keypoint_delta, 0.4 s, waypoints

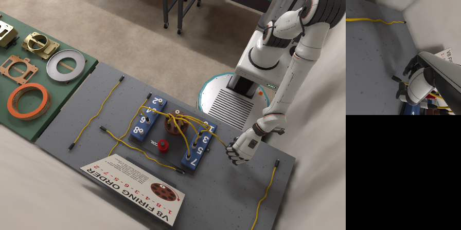R 295 1080 231, -41 90 15, -34 0 -94, 13, tips 25 42 155, 25 91 157, 9 62 105, -14 57 94, -30 56 85. Base. Camera 1129, -1 93 37, 100 1 0

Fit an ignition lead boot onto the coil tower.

R490529498512502506507502518t500501500i500499499m500500499r500500500l500500500 B500500500
